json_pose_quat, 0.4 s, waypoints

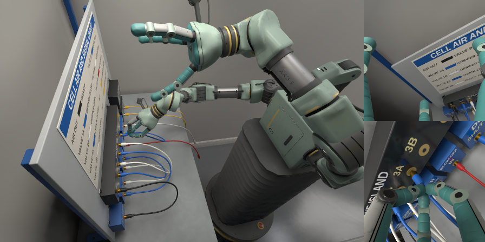R 735 -149 1071, 73 4 -68, -68 -2 -73, 1, tips 0 -6 144, 7 6 147, -8 4 146. L 655 41 1535, 98 0 -17, 0 -100 0, 142, tips 0 82 147, 71 -41 147, -71 -41 147. Base. Camera 676 392 1732, -20 -64 -74, -97 21 8
{"right": {"position": [0.735, -0.149, 1.071], "rotation": [0.291, -0.661, 0.635, -0.275], "gripper": 0.001, "thumb": [0.000, -0.006, 0.144], "index": [0.007, 0.006, 0.147], "middle": [-0.008, 0.004, 0.146]}, "left": {"position": [0.655, 0.041, 1.535], "rotation": [0.001, -0.766, 0.001, -0.642], "gripper": 0.142, "thumb": [0.000, 0.082, 0.147], "index": [0.071, -0.041, 0.147], "middle": [-0.071, -0.041, 0.147]}, "base": [0.000, 0.000, 0.000]}

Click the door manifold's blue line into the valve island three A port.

{"right": {"position": [0.737, -0.149, 1.069], "rotation": [0.336, -0.633, 0.615, -0.328], "gripper": 0.019, "thumb": [0.000, -0.017, 0.147], "index": [0.016, 0.009, 0.147], "middle": [-0.015, 0.009, 0.146]}, "left": {"rotation": [0.002, -0.766, 0.001, -0.643]}}
